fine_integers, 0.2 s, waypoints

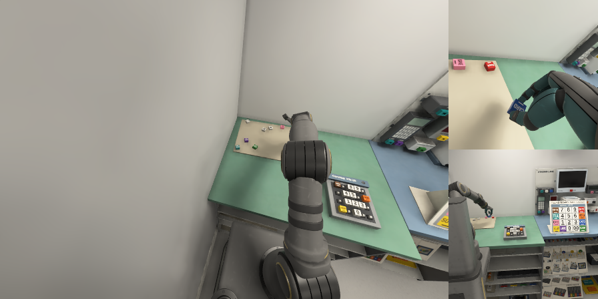R 633 -43 85, 17 14 -98, 60 -80 -1, 6, tips 13 26 104, 13 54 105, 6 37 54. Base. Camera 14 179 638, 62 16 -77, 26 -97 0
63312,-4301,8538,-28969,-9552,-3189,650,1274,2631,10374,1340,5420,10477,550,3661,5438,0,0,0

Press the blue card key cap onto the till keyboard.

57758,-9790,8513,-30833,-2967,-3281,0,1673,5492,9012,1817,2512,9069,550,3736,5320,1,-7,-2
